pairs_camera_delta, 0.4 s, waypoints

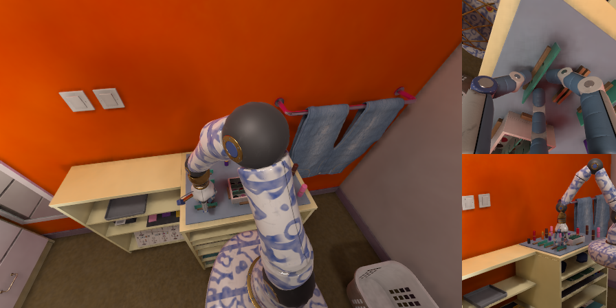R -107 206 719, 0 68 73, -17 -72 67, 22, tips 0 -19 146, 16 9 147, -16 9 147. Base. Camera 1551, 0 -68 -73

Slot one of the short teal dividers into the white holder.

position x=+0 y=+6 z=+7 rotation rx=+0.1 ry=-0.1 rz=+0.0 grip=-14 thumb thumb_x=+0 thumb_y=+6 thumb_z=+0 index index_x=-6 index_y=-4 index_z=+0 middle middle_x=+8 middle_y=-4 middle_z=+0 | base forward=+0 left=+0 turn_left=+0.0
